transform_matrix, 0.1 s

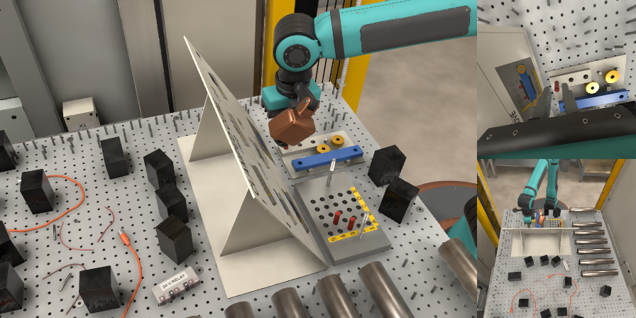R 493 -363 62, 0 1 -100, -95 31 0, 22. Base. Camera 997 151 726, -40 -56 -72, -81 58 0
matrix: -0.313 -0.950 -0.001 0.493 -0.950 0.313 0.006 -0.363 -0.005 0.003 -1.000 0.062; gripper: 0.022
base: 0.000 0.000 0.000

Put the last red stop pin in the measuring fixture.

matrix: -0.313 -0.950 -0.001 0.493 -0.950 0.313 0.006 -0.363 -0.005 0.003 -1.000 0.049
